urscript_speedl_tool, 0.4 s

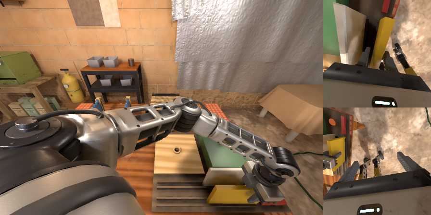R 446 318 -59, 0 100 0, 49 0 -87, 110. L 321 514 176, 0 100 0, 0 0 -100, 40. Base. Head 46 35. Camera 645, 0 58 81, 100 0 0

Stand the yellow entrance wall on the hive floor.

speedl(in_tool([0.000, 0.000, 0.000, 0.00, 0.00, 0.00]), a=5) # right
rq_move(0) # right
speedl(in_tool([0.000, 0.000, 0.000, 0.00, 0.00, 0.00]), a=5) # left
rq_move(253) # left
set_base([0.000, 0.000, 0.000])
set_head([0.00, 0.00])
